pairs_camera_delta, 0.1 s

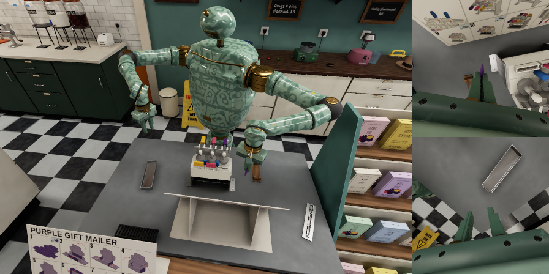R -291 -42 996, 0 75 66, -61 52 -60, 30. L 182 135 853, 0 76 66, -84 -36 41, 3. Base. Camera 858, 1 -76 -66

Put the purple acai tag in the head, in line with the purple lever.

R: position x=+0 y=+0 z=+0 | L: position x=-32 y=-14 z=+0 rotation rx=-0.1 ry=+14.9 rz=+12.9 grip=-3 | base forward=+0 left=+0 turn_left=+0.0
